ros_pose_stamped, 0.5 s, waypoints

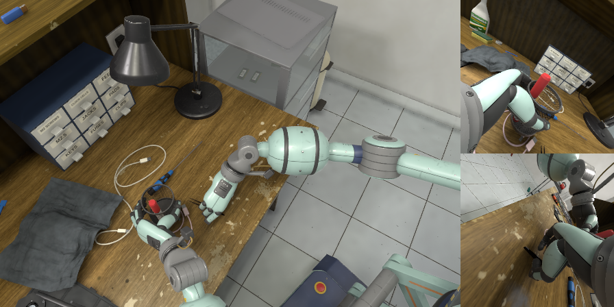R 607 136 9, 30 17 -94, -35 93 6, 12, tips 17 28 106, 17 66 107, 7 44 74, -10 40 66. L 676 245 97, 64 -64 -42, -71 -71 0, 73, tips 15 -3 125, 21 -89 126, 4 -92 125, -13 -89 121. Camera 291 326 855, 42 -35 -84, -67 -74 -3
right_pose: {position: {x: 0.6067, y: 0.1365, z: 0.0085}, orientation: {x: -0.173, y: 0.969, z: 0.059, w: 0.164}}
right_gripper: {position: 0.0118}
right_thumb: {thumb_x: 0.0173, thumb_y: 0.0281, thumb_z: 0.1062}
right_index: {index_x: 0.0174, index_y: 0.0659, index_z: 0.1074}
right_middle: {middle_x: 0.0066, middle_y: 0.0438, middle_z: 0.0737}
right_ring: {ring_x: -0.0100, ring_y: 0.0402, ring_z: 0.0659}
left_pose: {position: {x: 0.6765, y: 0.2452, z: 0.0965}, orientation: {x: 0.779, y: -0.323, z: 0.497, w: 0.206}}
left_gripper: {position: 0.0728}
left_thumb: {thumb_x: 0.0150, thumb_y: -0.0027, thumb_z: 0.1246}
left_index: {index_x: 0.0207, index_y: -0.0893, index_z: 0.1255}
left_middle: {middle_x: 0.0041, middle_y: -0.0917, middle_z: 0.1253}
left_ring: {ring_x: -0.0125, ring_y: -0.0891, ring_z: 0.1215}

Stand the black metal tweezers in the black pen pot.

right_pose: {position: {x: 0.6065, y: 0.1356, z: -0.0081}, orientation: {x: -0.172, y: 0.969, z: 0.058, w: 0.165}}
right_gripper: {position: 0.0122}
right_thumb: {thumb_x: 0.0172, thumb_y: 0.0280, thumb_z: 0.1061}
right_index: {index_x: 0.0172, index_y: 0.0662, index_z: 0.1074}
right_middle: {middle_x: 0.0066, middle_y: 0.0437, middle_z: 0.0735}
right_ring: {ring_x: -0.0101, ring_y: 0.0404, ring_z: 0.0652}
left_pose: {position: {x: 0.6764, y: 0.2453, z: 0.0969}, orientation: {x: 0.779, y: -0.323, z: 0.497, w: 0.206}}
left_gripper: {position: 0.0580}
left_thumb: {thumb_x: 0.0170, thumb_y: -0.0257, thumb_z: 0.1236}
left_index: {index_x: 0.0206, index_y: -0.0761, index_z: 0.1257}
left_middle: {middle_x: 0.0041, middle_y: -0.0847, middle_z: 0.1243}
left_ring: {ring_x: -0.0124, ring_y: -0.0848, ring_z: 0.1215}
